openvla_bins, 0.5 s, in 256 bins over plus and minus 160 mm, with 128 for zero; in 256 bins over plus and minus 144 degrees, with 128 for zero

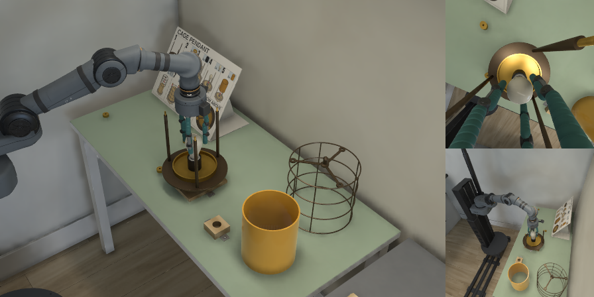R -96 -20 1876, 2 78 63, 95 -21 23, 63. Base. Camera 1333, -1 -78 -63

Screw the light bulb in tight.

128 128 129 128 129 129 99 128 128 128
